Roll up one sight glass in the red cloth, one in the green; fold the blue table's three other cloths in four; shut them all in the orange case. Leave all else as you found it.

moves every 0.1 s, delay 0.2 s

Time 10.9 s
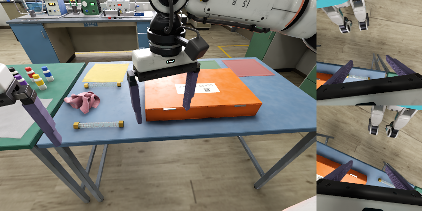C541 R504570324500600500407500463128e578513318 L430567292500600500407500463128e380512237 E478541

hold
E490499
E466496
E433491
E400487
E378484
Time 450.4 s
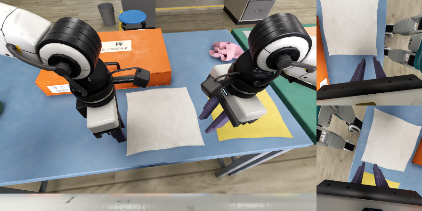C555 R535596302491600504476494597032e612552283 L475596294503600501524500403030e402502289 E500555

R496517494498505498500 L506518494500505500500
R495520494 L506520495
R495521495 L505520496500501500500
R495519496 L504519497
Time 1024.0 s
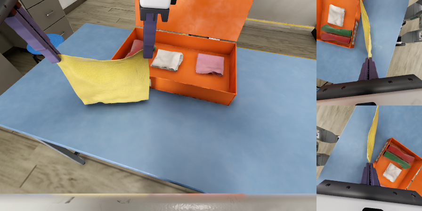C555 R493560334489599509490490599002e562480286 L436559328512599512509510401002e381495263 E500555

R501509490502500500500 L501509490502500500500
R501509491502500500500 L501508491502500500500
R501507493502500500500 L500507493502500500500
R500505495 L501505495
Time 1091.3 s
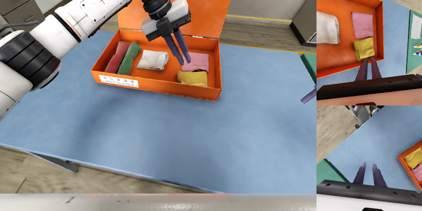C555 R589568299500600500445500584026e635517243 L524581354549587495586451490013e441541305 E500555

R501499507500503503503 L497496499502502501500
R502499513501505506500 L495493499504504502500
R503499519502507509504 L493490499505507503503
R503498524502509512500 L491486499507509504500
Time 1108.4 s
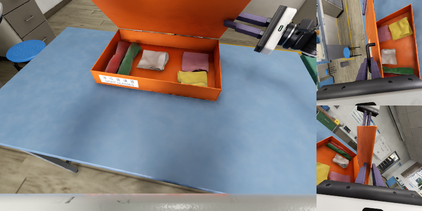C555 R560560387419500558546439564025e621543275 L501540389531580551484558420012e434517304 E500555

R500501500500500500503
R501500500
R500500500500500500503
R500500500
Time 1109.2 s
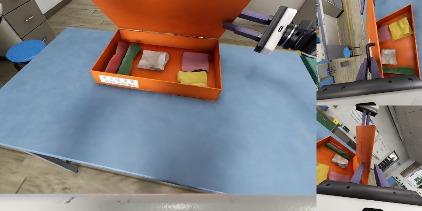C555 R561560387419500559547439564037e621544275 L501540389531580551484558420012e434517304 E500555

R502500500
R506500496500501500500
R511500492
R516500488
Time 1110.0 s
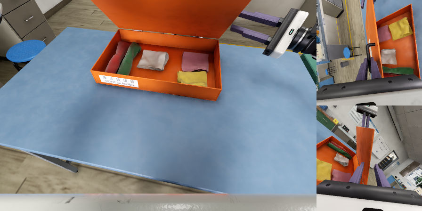C555 R569560382420500560547439563040e626542268 L501540389531580551484558420012e434517304 E500555

R525501477
R527502475
R528501474
R527501473
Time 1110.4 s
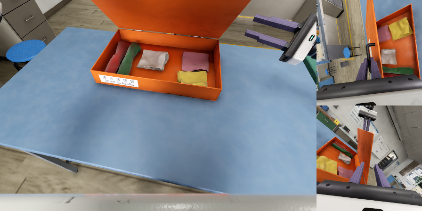C555 R578560374420500560547439564040e630541261 L501540389531580551484558420012e434517304 E500555

R526501475
R521502480
R515502485
R508500492
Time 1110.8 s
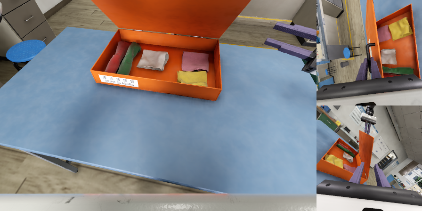C555 R589560363420500560547439563040e634539251 L501540389531580551484558420012e434517304 E500555

hold
hold
L500501499
L500503496
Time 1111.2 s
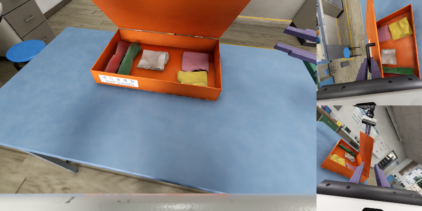C555 R594561358420500559547439564040e635539248 L501540389531580551484558420012e434517304 E500555

L499506493501499500500
L498508490
L498511487501500499500
L498513485501500499500
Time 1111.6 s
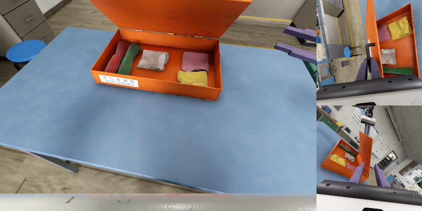C555 R594561359420500559547439564040e635539248 L501542387531579553484559421012e431518304 E500555

R500500500 L498514484501500499500
L498514485502500499500
L498514486502500499500
L498515486501500499500
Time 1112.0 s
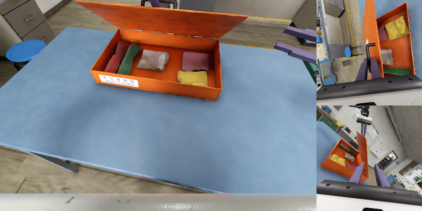C555 R594561359420500559547439564040e635539248 L500547381531577556485562423012e423523303 E500555

L499516486501500499500
L499516487502500499500
L499516487501500499500
L499516488501500499500
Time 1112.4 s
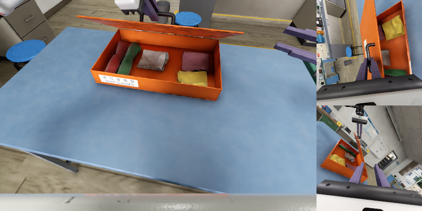C555 R594561359420500559547439564040e635539248 L499554375532574559485565425012e416528302 E500555

L499516489502500498500
L499517489502500498500
L499518489501500499500
L500518490501500499500
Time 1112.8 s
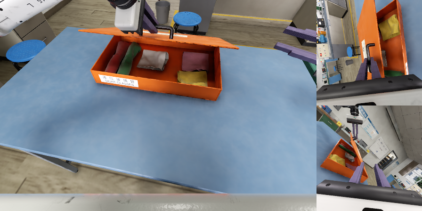C555 R594561359420500559547439564040e635539248 L498561370532572562486568428012e410533300 E500555

L500518491502500498500
L500518491502501498500
L500519492501500499500
L500519492501500499500
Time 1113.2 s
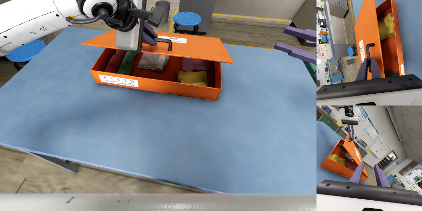C555 R594561359420500559547439564040e635539248 L497569366533569564486571431012e406538298 E500555

L500519493502500499500
L500519494502500499500
L501517495502501499500
L501514496501501499500
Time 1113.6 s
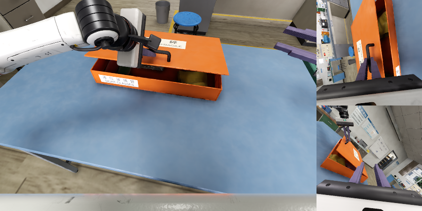C555 R594561359420500559547439564040e635539248 L496577363533567567487573433012e403543296 E500555

L501510497500500499500
L501505498500500499500
L501502499
hold
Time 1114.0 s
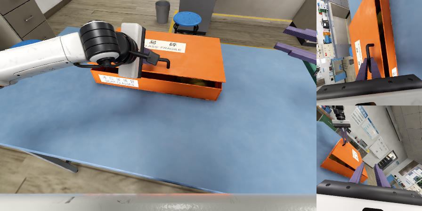C555 R594561359420500559547439564040e635539248 L496583361534565568487575435012e402548294 E500555

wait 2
L501500499
L501501499
L501502499
L501503499
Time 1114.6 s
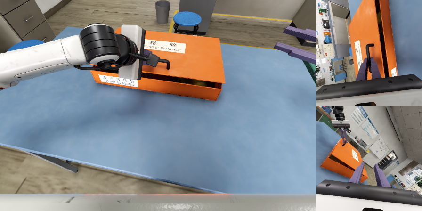C555 R594561359420500559547439564040e635539248 L496584361534565568487575435012e401548294 E500555

L502503498500501499500
L502503498
L502503498
L502504498
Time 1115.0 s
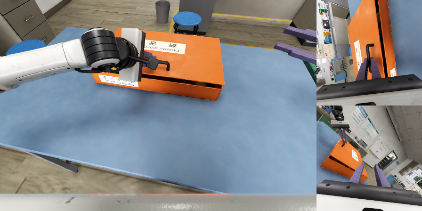C555 R594561359420500559547439564040e635539248 L496585361534564569487575436012e401549293 E500555

L502504498
L502504498500501499500
L502504498
L502504498
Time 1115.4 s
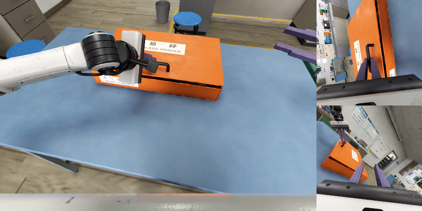C555 R594561359420500559547439564040e635539248 L496586360534564569487576436012e401550293 E500555

L502505498
L502506498
L500500500500500500500
L501499499
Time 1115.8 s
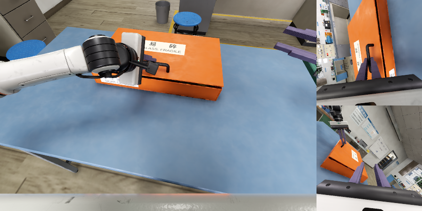C555 R594561359420500559547439564040e635539248 L496587361535563570487577437012e401551292 E500555

hold
L501501499
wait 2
L501501499499500499500
L502501499
L502502499
L502503499
L501504499
L501506500
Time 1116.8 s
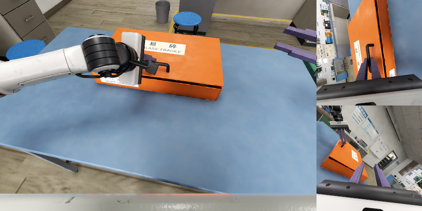C555 R594561359420500559547439564040e635539248 L496587360535563569487577437012e401551292 E500555

L501506500
L501507500
L501508500
L501509500
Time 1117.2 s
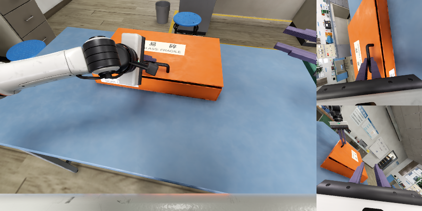C555 R594561359420500559547439564040e635539248 L496587361535563570488577437012e401551292 E500555

L502505501499501499500
L500500500499500500500
hold
L501500500
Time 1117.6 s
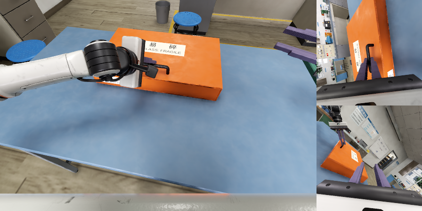C555 R594561359420500559547439564040e635539248 L496589360535563569488577437012e400552292 E500555

hold
hold
hold
L501500501499500499514
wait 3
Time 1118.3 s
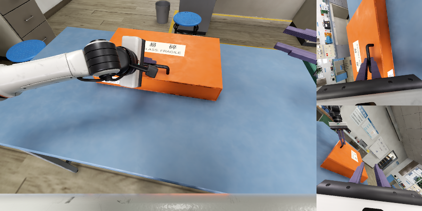C555 R594561359420500559547439564040e635539248 L496589360535563569487576436012e400552292 E500555

hold
hold
hold
L499499499
L498497497
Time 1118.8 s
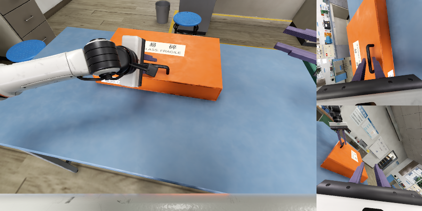C555 R594561359420500559547439564040e635539248 L496589360536563569488576436026e400552292 E500555

L497494494
L496493492501500500500
L495492490
L494491490500500501505
